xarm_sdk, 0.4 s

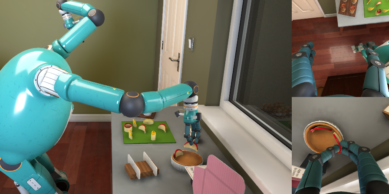R 621 -395 88, 9 -13 -99, 86 52 1, 1, tips 0 -10 145, 12 7 147, -12 9 147. L 243 429 416, 35 -14 -93, -38 -92 0, 126, tips 0 75 145, 12 -74 147, -12 -74 147. Base. Camera 15 -1357 634, 35 89 -30, 94 -35 5
right.set_servo_cartesian([621.3, -395.0, 88.1, 179.7, 9.2, 121.0])
right.set_gripper_position(10)
right.move_thumb(0.0, -10.1, 145.1)
right.move_index(11.5, 7.3, 146.5)
right.move_middle(-11.5, 9.4, 146.5)
left.set_servo_cartesian([243.3, 428.5, 416.0, -179.8, -21.9, -22.5])
left.set_gripper_position(850)
left.move_thumb(0.0, 75.1, 145.4)
left.move_index(11.5, -74.1, 146.5)
left.move_middle(-11.5, -74.1, 146.5)
base.move(0.0, 0.0, 0.0)

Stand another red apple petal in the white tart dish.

right.set_servo_cartesian([623.0, -406.8, 88.7, 179.7, 9.2, 120.0])
right.set_gripper_position(0)
right.move_thumb(0.0, -9.1, 145.2)
right.move_index(11.5, 6.3, 145.9)
right.move_middle(-11.5, 9.4, 146.3)
left.set_servo_cartesian([243.3, 428.6, 415.3, -179.8, -21.9, -22.5])
base.move(0.0, -0.2, 0.0)
